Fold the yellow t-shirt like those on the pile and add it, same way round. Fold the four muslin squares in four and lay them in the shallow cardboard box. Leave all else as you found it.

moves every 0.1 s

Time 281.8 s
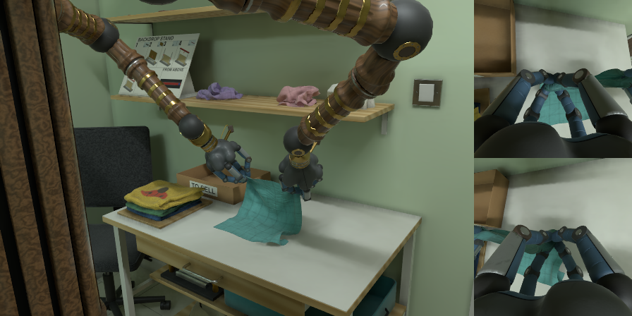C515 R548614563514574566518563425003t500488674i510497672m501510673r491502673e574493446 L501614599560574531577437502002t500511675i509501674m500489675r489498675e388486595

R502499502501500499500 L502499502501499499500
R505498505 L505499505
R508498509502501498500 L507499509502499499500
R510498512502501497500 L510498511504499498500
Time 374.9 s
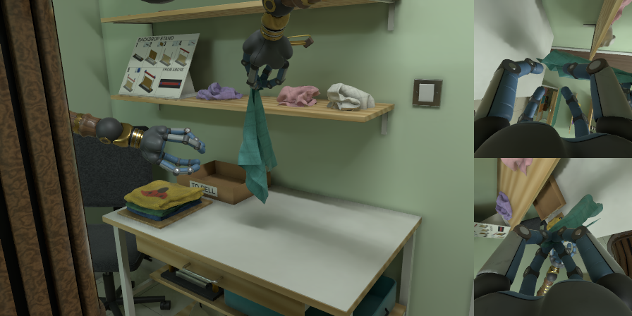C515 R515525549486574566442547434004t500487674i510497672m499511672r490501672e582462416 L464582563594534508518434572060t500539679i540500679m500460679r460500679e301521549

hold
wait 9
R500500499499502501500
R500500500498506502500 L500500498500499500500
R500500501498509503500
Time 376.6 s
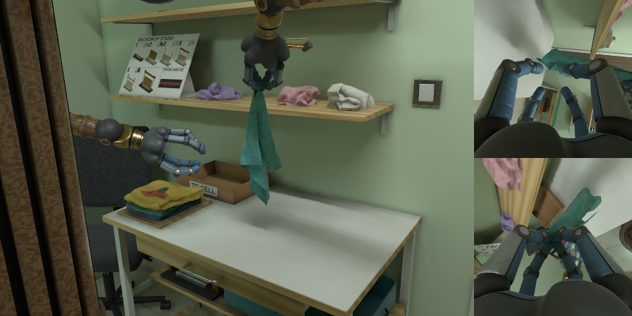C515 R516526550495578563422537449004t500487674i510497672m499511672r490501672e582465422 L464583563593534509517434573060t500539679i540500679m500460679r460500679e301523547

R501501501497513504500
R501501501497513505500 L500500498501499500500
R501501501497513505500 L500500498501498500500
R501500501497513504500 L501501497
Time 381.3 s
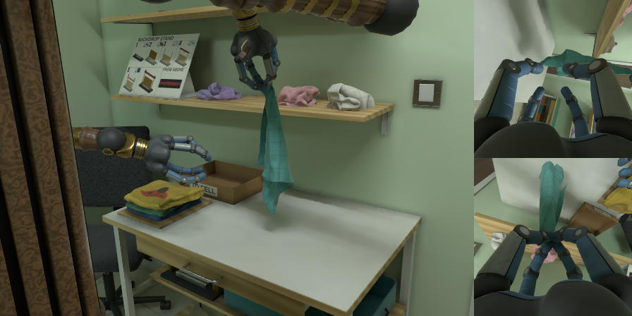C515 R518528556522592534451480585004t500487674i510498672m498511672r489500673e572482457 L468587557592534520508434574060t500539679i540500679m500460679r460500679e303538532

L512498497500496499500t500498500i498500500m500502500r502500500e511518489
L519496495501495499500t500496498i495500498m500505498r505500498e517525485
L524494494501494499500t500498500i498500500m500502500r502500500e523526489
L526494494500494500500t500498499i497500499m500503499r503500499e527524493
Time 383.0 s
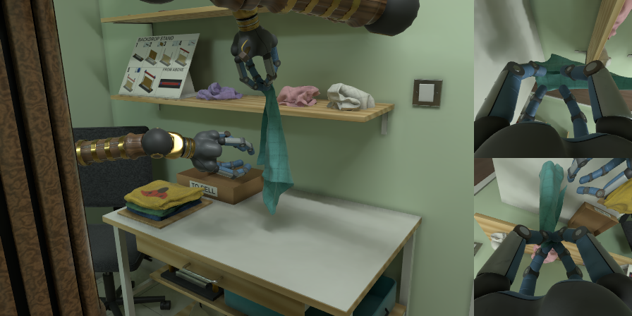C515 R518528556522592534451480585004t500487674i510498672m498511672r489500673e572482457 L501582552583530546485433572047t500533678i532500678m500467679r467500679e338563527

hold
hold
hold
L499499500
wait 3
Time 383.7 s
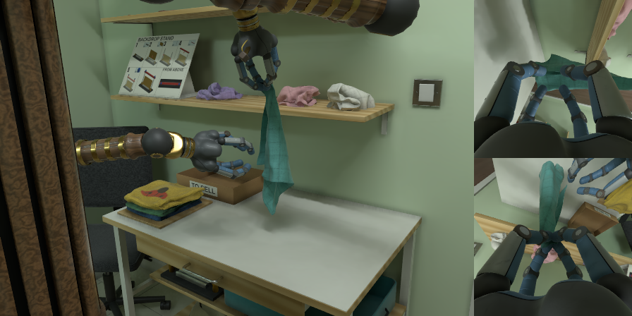C515 R518528556522592534451480585004t500487674i510498672m498511672r489500673e572482457 L501582553584530546485433572047t500533679i532500678m500467679r467500679e338563527

L503501501t500499499i498500499m500503499r502500499
L507503504t500496498i494500497m500507497r507500497
L512505508t500500501i499500500m500501500r501500500
R500499499 L516506510t500497500i496500499m500504499r504500499
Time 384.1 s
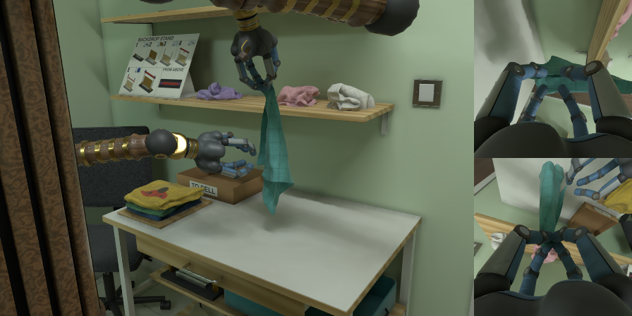C515 R518528556522592534451480585004t500487674i510498672m498511672r489500673e572482457 L504583555583530546485433572040t500531678i529500677m500471677r471500677e341564527

L517506510500500501500t500501501i502500502m500498502r498500502
L516506510t500499500i499500500m500501500r501500500e518506499
L514505509t500496498i495500498m500506498r506500498e515505497
L511504508t500499500i500499500m500501500r501500500e513504499
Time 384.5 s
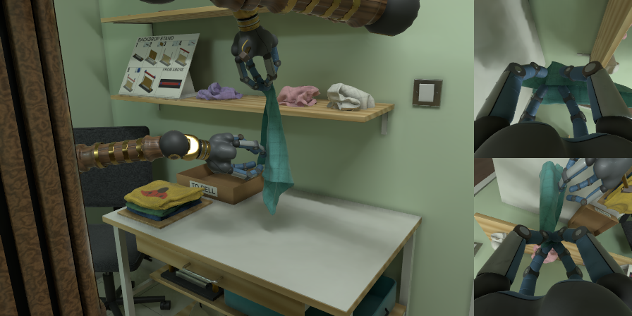C515 R518528556522592534451480585004t500487674i510498672m498511672r489500673e572482457 L512586560583531546485433573038t500530678i528500677m500472678r472500678e349566527

L509503505500501500500t500497499i496500499m500504499r504500499e511503500
L506502504t500501502i504500502m500496502r496500502e508502500
L502500502i503500502e505501500
Lt500502501e502500500
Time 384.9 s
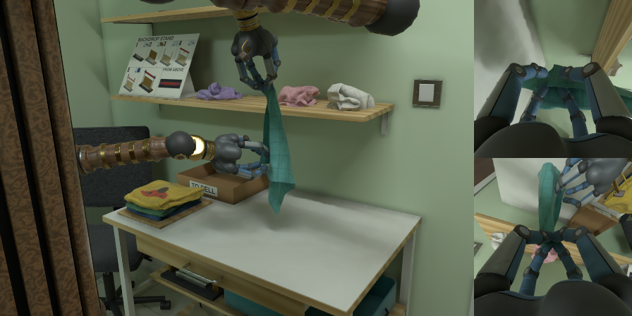C515 R518528556522592534451480585004t500487674i510498672m498511672r489500673e572482457 L515587562584532545486433573038t500529679i529500678m500472678r472500678e352567527

hold
hold
hold
hold
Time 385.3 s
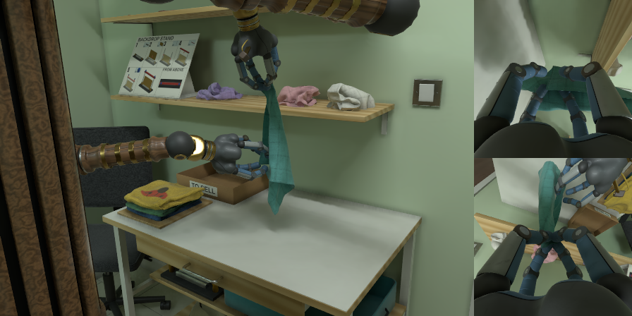C515 R518528556522592534451480585004t500487674i510498672m498511672r489500673e572482457 L515587562584532545486433573040t500530679i530500679m500470679r471500679e352567527

hold
hold
hold
hold
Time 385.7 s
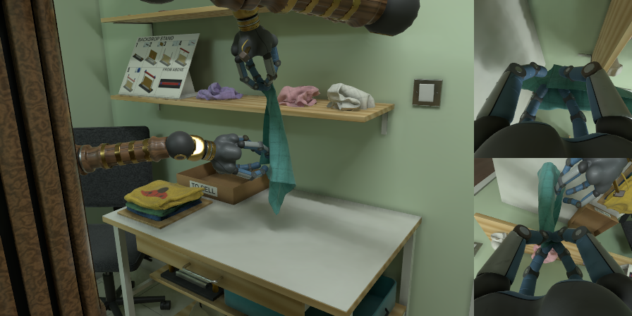C515 R518528556522592534451480585004t500487674i510498672m498511672r489500673e572482457 L515587562584532545486433573040t500530679i530500679m500470679r471500679e352567527

hold
hold
hold
hold
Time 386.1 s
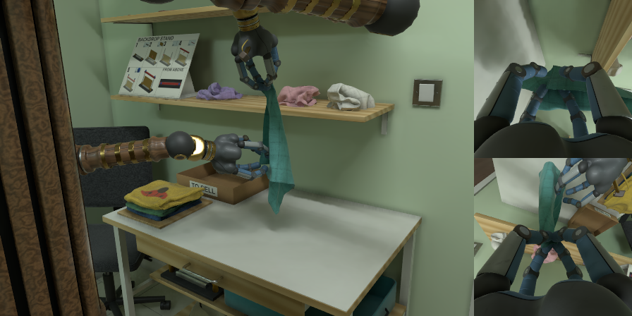C515 R518528556522592534451480585004t500487674i510498672m498511672r489500673e572482457 L515587562584532545486433573040t500530679i530500679m500470679r471500679e352567527

hold
hold
hold
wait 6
Lt500499500i499500500m500501500
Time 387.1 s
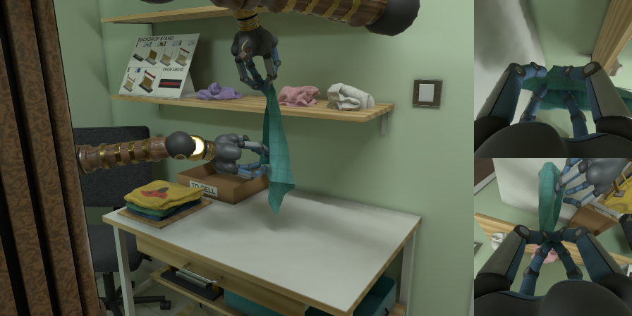C515 R518528556522592534451480585004t500487674i510498672m498511672r489500673e572482457 L515587562584532545486433573040t500530679i530500679m500470679r471500679e352567527

L500500500501500499500t500496498i493500497m500506497r506500497
Lt500498500i498500500m500502500r502500500
L499500499t500496501i497500501m500503501r504500501
Li499500501
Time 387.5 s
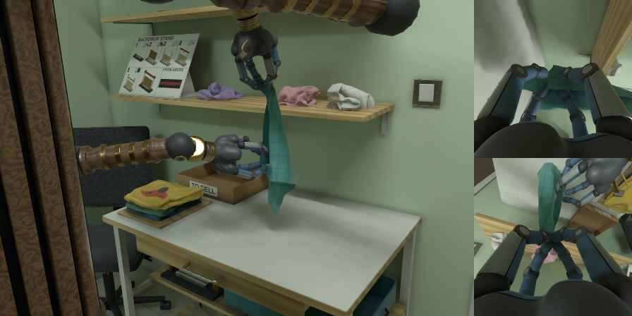C515 R518528556522592534451480585004t500487674i510498672m498511672r489500673e572482457 L515588563584530545486432572033t500526679i526500679m500474679r474500679e352567526

Lt500493497i489500495m500511495r510500495
Lt500499500i499500500m500501500r501500500
Lt500498501i499500501m500501501r501500501
Lt500500501i501500501m500499501r499500501
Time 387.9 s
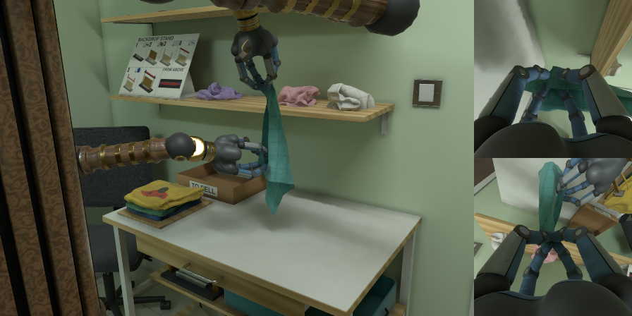C515 R518528556522592534451480585004t500487674i510498672m498511672r489500673e572482457 L515588563584530545486432572026t500523679i523500678m500477679r477500679e352567526

Lt500492496i490500495m500511495r510500495
L500499498t500498499i498500499m500502499r502500499
Lt500495498i494500497m500506497r506500497
Lt500500502i502500503m500498503r499500503
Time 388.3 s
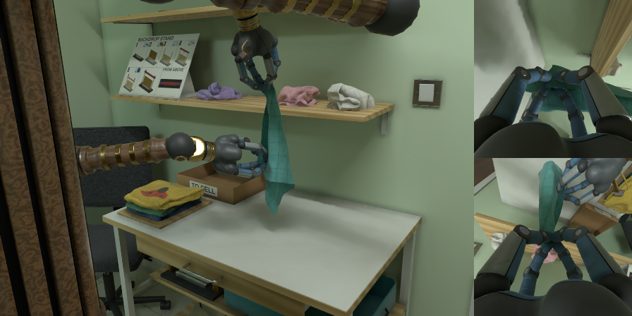C515 R518528556522592534451480585004t500487674i510498672m498511672r489500673e572482457 L515588562584530545486432572015t500518677i517500676m500483676r483500676e352567526

Lt500497498i496500498m500505498r504500498
Lt500502502i504500503m500496503r496500503
Lt500500501i500500501m500501500r500500501
Lt500493497i491500495m500509495r510500495
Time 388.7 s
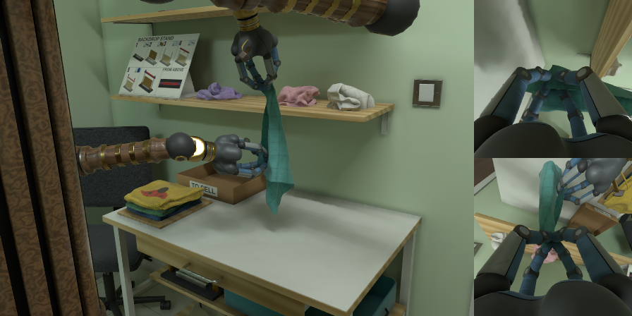C515 R518528556522592534451480585004t500487674i510498672m498511672r489500673e572482457 L515588562584530545486432572015t500518678i518500678m500483677r482500678e352567526

Lt500498501i498500501m500502501r502500501
Lt500497499i496500498m500503499r504500498
Lt500491495i488500493m500512493r513500492
Lt500485491i479500487m500521487r521500487
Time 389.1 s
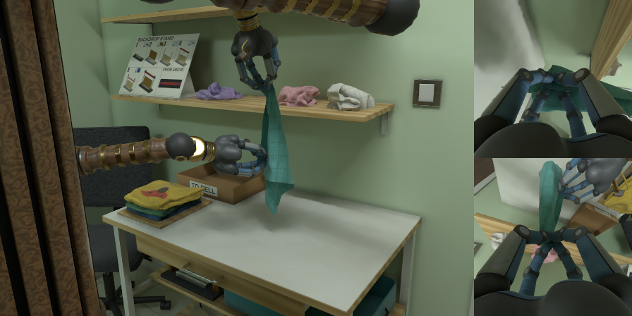C515 R518528556522592534451480585004t500487674i510498672m498511672r489500673e572482457 L515588562584530545486432572004t500512676i512501675m499489675r488499675e352567526

Lt500485491i479499487m501521487r522501486
Lt500483489i476498484m501524483r526501483
L499499498i476498483m501525482r526501482
Lt500483488i475498482r526501481
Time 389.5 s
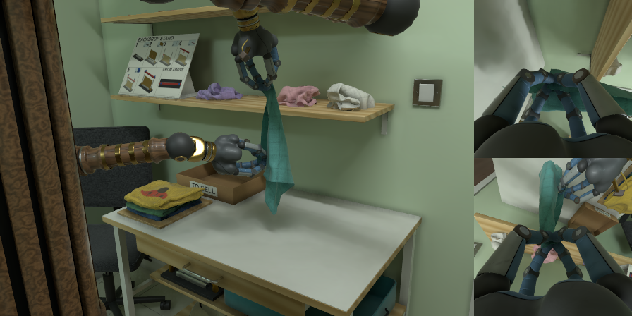C515 R518528556522592534451480585004t500487674i510498672m498511672r489500673e572482457 L515588562584530545486432572002t500511676i510502674m499490675r489499675e352567526

hold
L500500499
hold
hold
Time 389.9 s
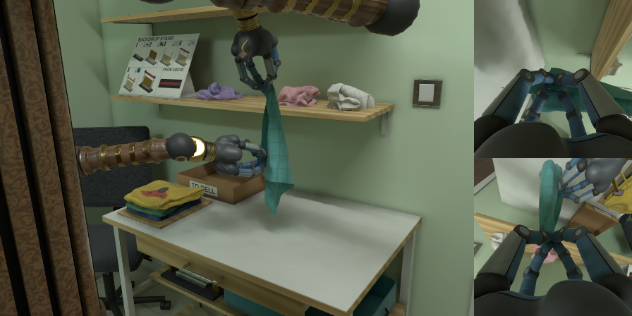C515 R518528556522592534451480585004t500487674i510498672m498511672r489500673e572482457 L515588562584530545486432572002t500511676i510502674m499490675r489499675e352567526

hold
hold
hold
L499499499
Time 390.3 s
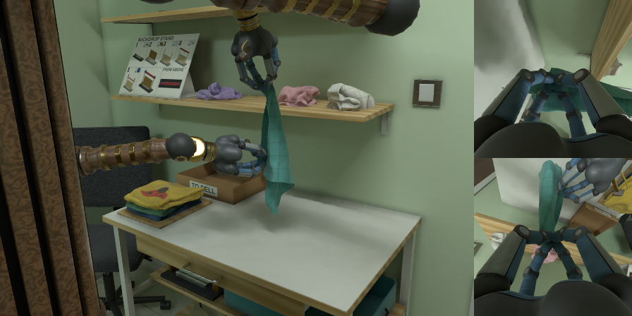C515 R518528556522592534451480585004t500487674i510498672m498511672r489500673e572482457 L515588562584530545486432572002t500511676i510502674m499490675r489499675e352567526

hold
hold
R499500498500499500500 L498499500499500501500
R500501497500496499500 L497497501499501502500
R501503496499492498500 L495496501499503502500
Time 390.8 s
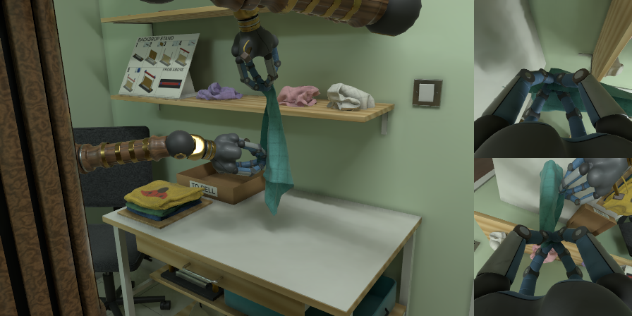C515 R518528556521591535447481582004t500487674i510498672m498511672r489500673e572482456 L515587562584533544488433573002t500511676i510502674m499490675r489499675e352567528

R502505494498489497500 L493495502499505503500
R502506494498487497500 L492494503499505504500
R502506494498486497500 L492494503499505505500
R502506493498486497500e505496488 L492494502499506505500
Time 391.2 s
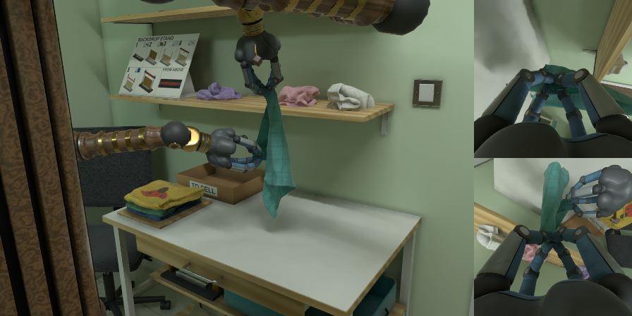C515 R519531553518592536430486570004t500487674i510498672m498511672r489500673e574482452 L511585563584539537498434575002t500511676i510502675m499490675r489499675e348560539

R503507493498487497500 L493494502499506504500
R502506494498487498500 L493494502499506504500
R502506493498486498500 L492494502499505504500
R502506493498486497500 L492495502499505505500
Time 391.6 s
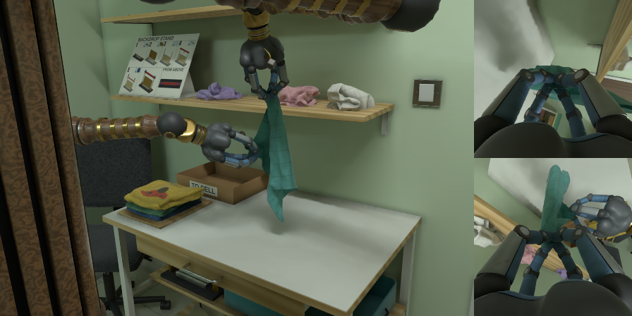C515 R521535551514592536417492554004t500487674i510498672m499511672r489501673e576481446 L508583564584545529508435576002t500511676i510502675m499490675r489499675e345550552

R501506493498487497500 L492495501498506505500
R502506493498487497500 L492494501498506504500
R502506493499487497500 L492494502499505504500
R501506493499487497500e503496490 L492495502499505505500
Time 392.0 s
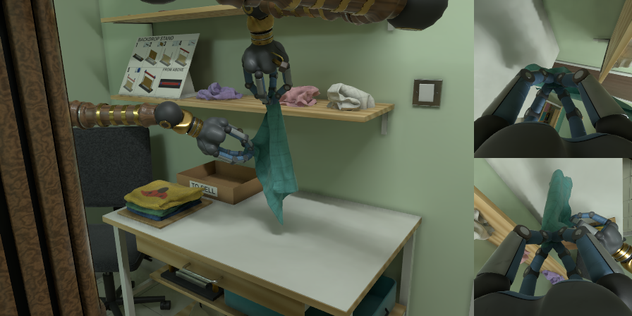C515 R522538548512592537407497536004t500487674i510498672m499511672r489501673e578481441 L505582565583551522519438576002t500511676i510502675m499490675r489499675e344539564

R501506493498486497500 L492495501499506505500e501471525
R501506494498486497500 L492494501499506504500e501470524
R501507494498487497500 L492494500498506504500e503468524
R501506493498487497500 L492495501498505505500e504466524
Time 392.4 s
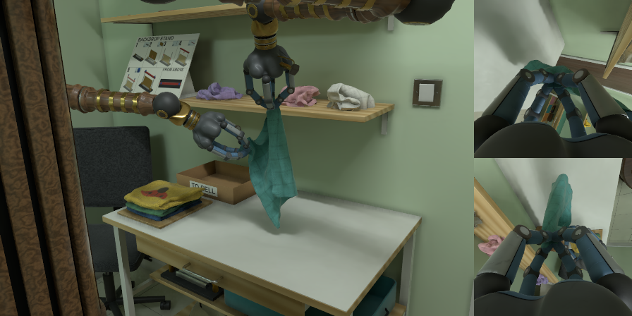C515 R522541546508593536401503516004t500487674i510497672m499511672r490501673e579478438 L501580565581557513529441575002t500511676i510502675m500490675r489499675e343526574

R501506493498487498500 L492496501499505505500
R501506493498487497500 L492495500499506505500
R501506493498486497500 L492495500499506504500
R500506493498486497500 L492495501499505505500
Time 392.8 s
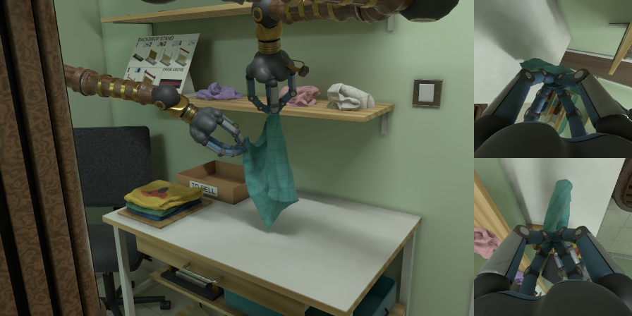C515 R523544543505594534400507494004t500487674i510497672m499511672r490501673e580477434 L498578566578563506539445574001t500511676i510502674m500490674r490499675e344511583

R500506494498487497500 L492495500500505506500
R500506494498487497500 L492495500501506506500
R500506493499487498500 L492495500502506506500
R500506493499486498500 L492495500503505507500
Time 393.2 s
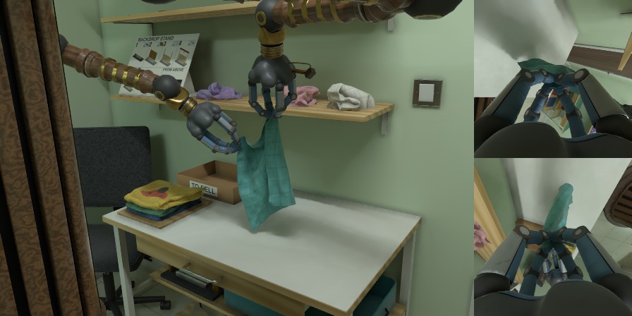C515 R523547541502594533404511474004t500487674i510497672m500511672r490501673e580476432 L494576566572570501550447569001t500511676i510502675m500490674r490499675e348495590

R500507492498486497500 L492495499503505507500
R499507493498487497500e501494499 L492495499502506507500
R499506494498487497500 L492495499502506507500
R500506493498487497500 L492495499503505507500
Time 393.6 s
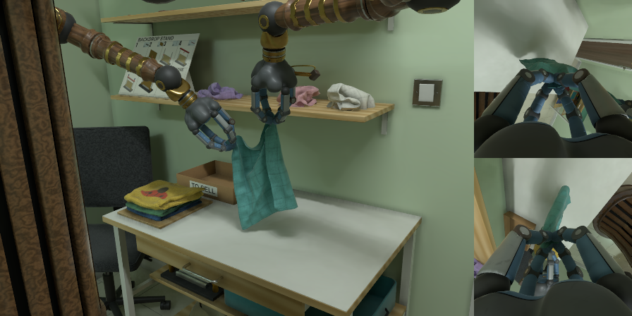C515 R523551538500595530412514454004t500487674i510497672m500511672r490501672e581474431 L491575566564577498561451562001t500511676i510502675m500490674r490499675e355478595

R499506493499486498500 L492495498503505507500
R499506493499486498500i480503486r520499486 L491495499502505508500
R499506492498487497500 L491495498502505508500
R499506492498487497500 L492496498503506507500
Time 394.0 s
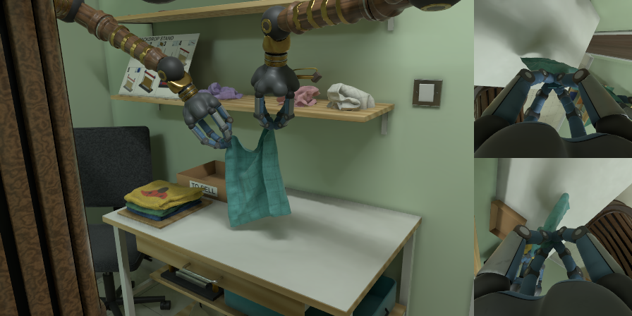C515 R523554535498596527425516436004t500487674i510497672m500511673r490501672e581473429 L487573565555583497570456555001t500511676i510502675m500490674r490499675e363462597

R498506493498486497500 L491496498503506507500r525501482
R498506494498486497500 L491496498503505507500
R498507493498487498500 L491495498502505507500
R498507492499487498500e500495502 L490496497502505507500e523471495
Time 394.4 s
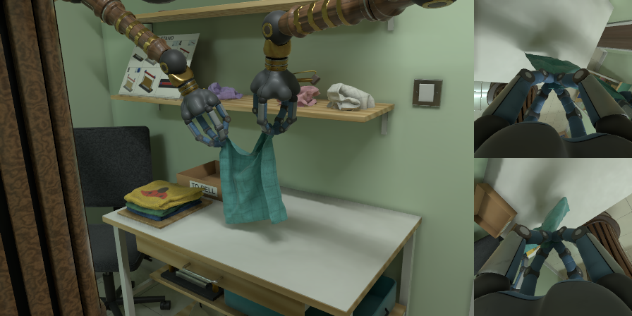C515 R523558532496597524441517421004t500487674i510497672m500511673r490501672e581472429 L483572565546589496579461548001t500511676i510502675m500490674r490499675e371447596

R498506492499486497500e500494503 L491496497503505507500e518478496
R497506493498486497500 L491496497503506507500e516483496
R497506493498487497500 L490496497502506507500e514485496
R498506493498487497500 L490496498503505507500e513488496
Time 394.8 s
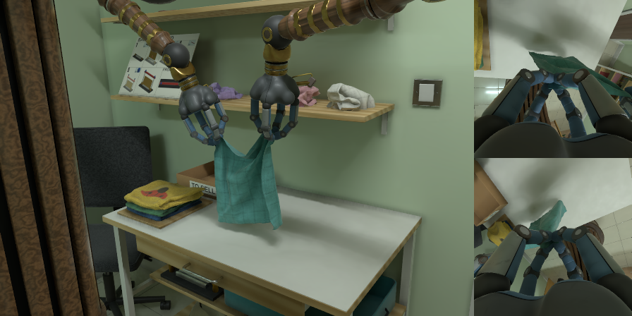C515 R522561529496598521459517410004t500487674i510497672m500511673r490501672e581469430 L478570564536593497586468540001t500511676i510502675m500490674r490499675e377439595

R497507493498487497500 L490496497503505507500e511490497
R497507493498487498500 L490496496502505508500e510493498
R497506493499486498500 L491496496502505507500e510495498
R497506492499486497500 L491496496503505507500e508498499
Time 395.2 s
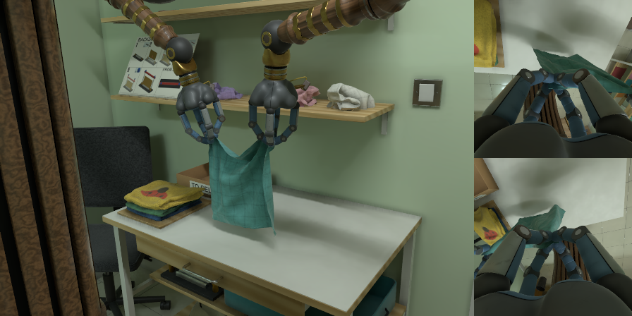C515 R521564526495598517480516403004t500487674i510497672m501511673r491501672e581468431 L474569563526597498592476531001t500511676i510503675m501490674r490499674e380435594

R496507492498487497500 L490496497503505507500e507499499
R496506493498488497500 L490497497502505507500e508501499
R497505494499489498500 L491497497502505506500e505503500
R498504495499491498500 L493498497502504504500e503506501
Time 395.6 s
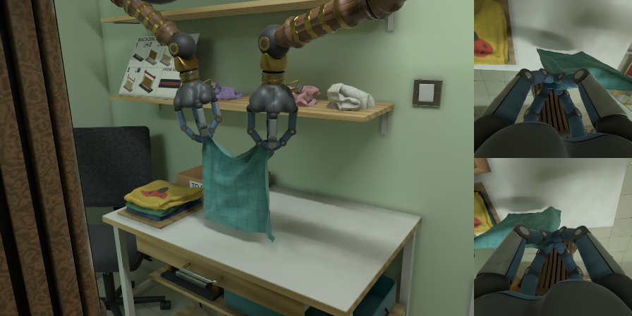C515 R520567524496599514498514401005t500487674i510497672m501511673r491502672e581466432 L470568562516599499596484524001t500511676i510503675m501490674r490499674e382435593

R498503496499493499500 L495498498502502503500e501509502
L497499498501501502500e501508502
R498500499500499500500 Le502505501
hold
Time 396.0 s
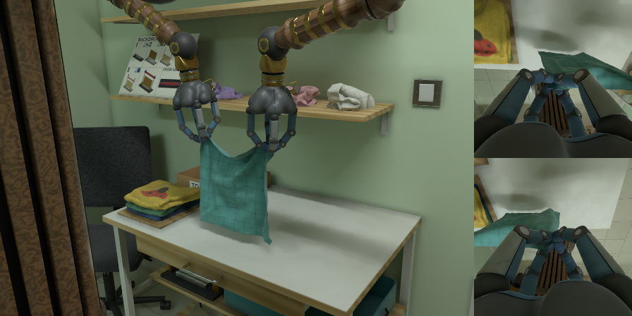C515 R520568523496599514504514401005t500487674i510497672m501511673r491502672e581466433 L469568562514599500597486522001t500511676i510503675m501490674r490499674e381437594

hold
hold
hold
hold
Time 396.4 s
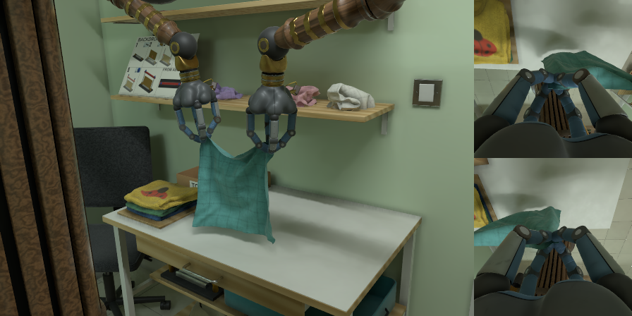C515 R520568523496599514503514401005t500487674i510497672m501511673r491502672e581466433 L469568562514599500597486522001t500511676i510503675m501490674r490499674e381437594

hold
hold
hold
hold
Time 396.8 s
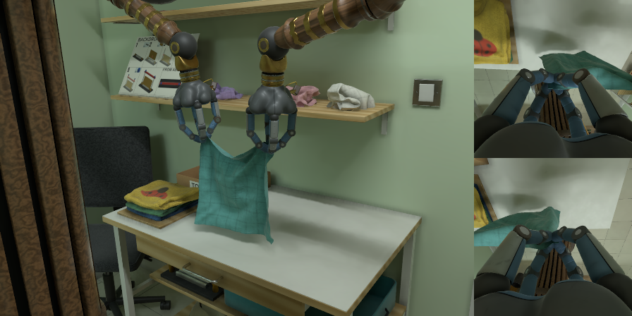C515 R520568523496599514503514401005t500487674i510497672m501511673r491502672e581466433 L469568562514599500597486522001t500511676i510503675m501490674r490499674e381437594

hold
hold
hold
hold
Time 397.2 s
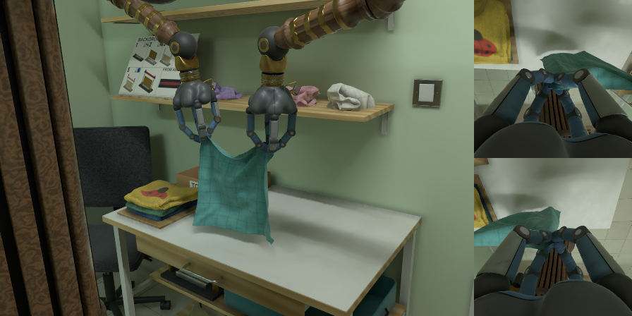C515 R520568523496599514503514401005t500487674i510497672m501511673r491502672e581466433 L469568562514599500597486522001t500511676i510503675m501490674r490499674e381437594

hold
hold
hold
hold
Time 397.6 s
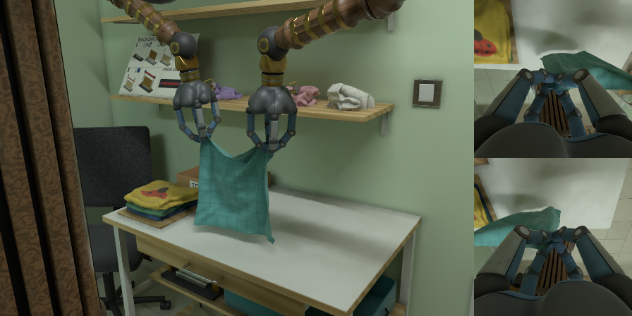C515 R520568523496599514503514401005t500487674i510497672m501511673r491502672e581466433 L469568562514599500597486522001t500511676i510503675m501490674r490499674e381437594

hold
hold
hold
hold
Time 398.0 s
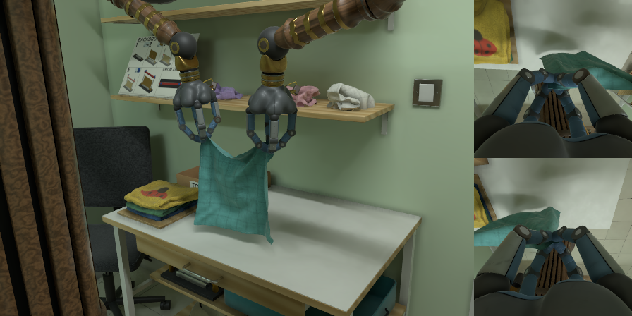C515 R520568523496599514503514401005t500487674i510497672m501511673r491502672e581466433 L469568562514599500597486522001t500511676i510503675m501490674r490499674e381437594

hold
hold
hold
hold
hold
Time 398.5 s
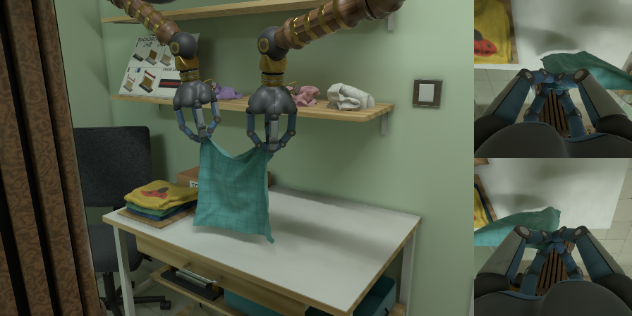C515 R520568523496599514503514401005t500487674i510497672m501511673r491502672e581466433 L469568562514599500597486522001t500511676i510503675m501490674r490499674e381437594

hold
hold
hold
hold
hold
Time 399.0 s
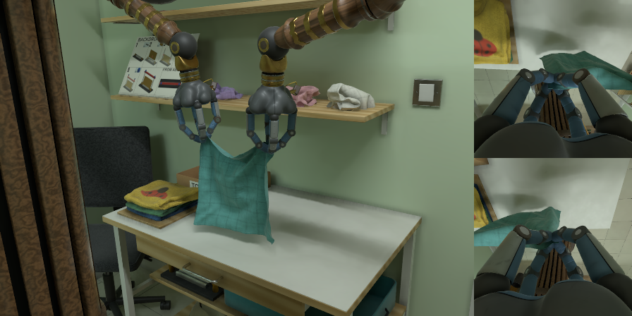C515 R520568523496599514503514401005t500487674i510497672m501511673r491502672e581466433 L469568562514599500597486522001t500511676i510503675m501490674r490499674e381437594

R502505498 L498505502500500501500
R505511498499499500500 L497511504
R507517500 L498517506
R507520503 L501521508499500500500
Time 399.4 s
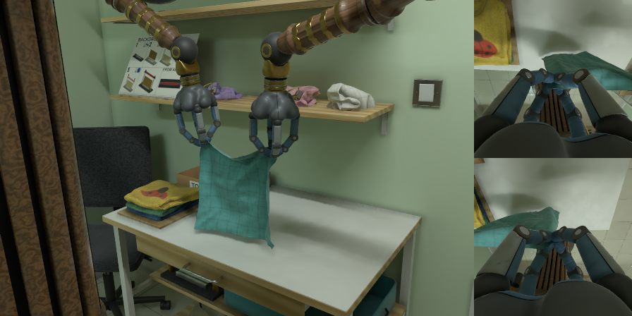C515 R522572523496599512504513401005t500487674i510497672m501511673r491502672e581469433 L469572563513599500597487522001t500511676i510503675m501490674r490499674e382440595

R508521507500500499500 L505521510500500500500
R509520511 L508520512
R511518514502500499500 L510519514502500499500
R512517514503500498500 L511517514503501497500e509515501
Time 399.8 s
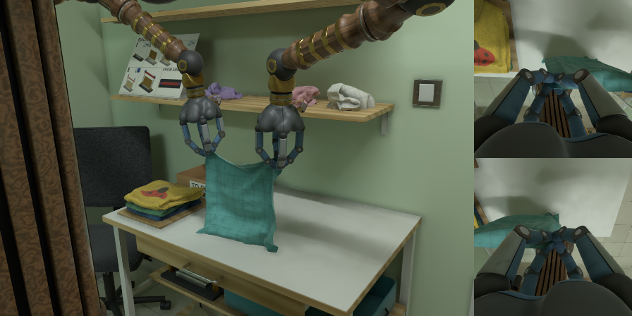C515 R526582528497599513504513401005t500487674i510497672m501511673r491502672e580475436 L472582569513599501597487522001t500511676i510503675m501490674r490499674e385449596

R511516513505500497500 L512515514504501496500e508514501
R511515514506499496500 L511515514504501495500e506516501
R512514515506499496500 L511515515505501495500
R512514516506499497500 L512514516505501494500
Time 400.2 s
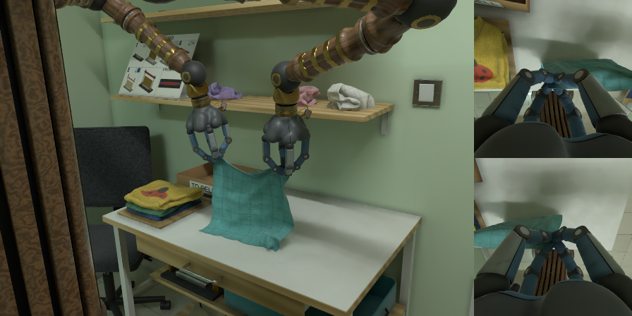C515 R532589535501598520506520402005t500487674i510497672m501511673r491502672e579480437 L478589577519598506596480519001t500511676i510503674m501490674r490499675e387455597

R513515516506499496500 L512514516505501494500
R512514516507499496500 L512515517505500495500
R512514515507499496500 L512515515506500494500
R512515514508499495500 L512515514507501493500
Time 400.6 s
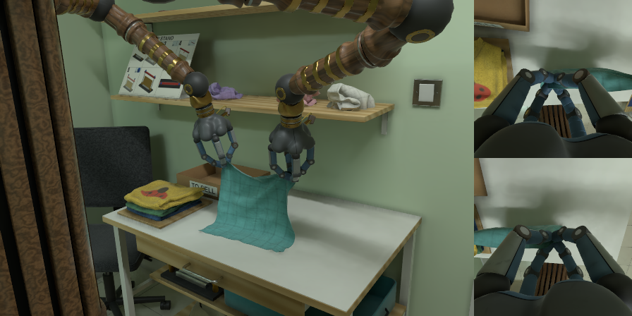C515 R538596543506595529509529405005t500487674i510497672m501511673r491502672e578486438 L484596585527595513594471517001t500511676i510502674m501490674r490499675e387463597

R511515514509499494500 L511515514508501493500
R511516514509500493500 L511515515508501493500
R512516514510500493500m499479486 L511516515509501492500
R512516514510499493500 L510517515509500492500
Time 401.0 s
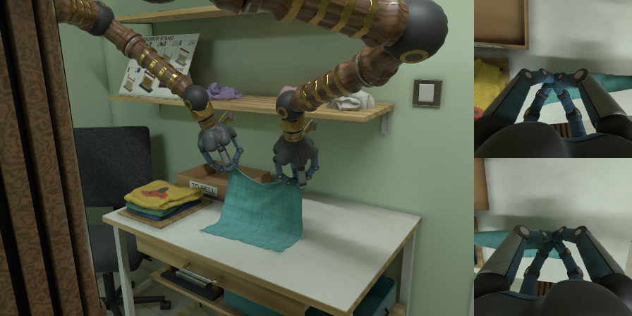C515 R544603551514590542513540409005t500487674i510497672m501511673r491502672e576495436 L490603592536590524591460511001t500511676i510502674m501490675r490499675e385475597

R512516514509499493500t500514491 L510517514509500492500
R511516514509500493500 L511516513509501492500
R509515512509500494500 L510515512508501493500
R508513510508500495500r520498486 L508512511507500494500
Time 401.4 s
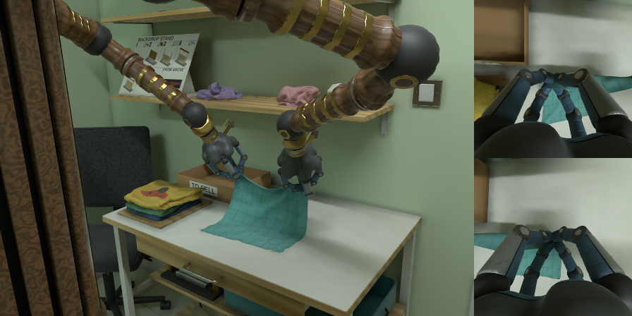C515 R549611558521582553518550415005t500487674i510497672m501511673r491502673e572506435 L495611599546582534587450504001t500511676i510502674m501490675r490499675e382490595

R506509507506499496500 L506509508505500495500
R503506505504499497500 L504506505504500496500
R502503502503500498500
hold
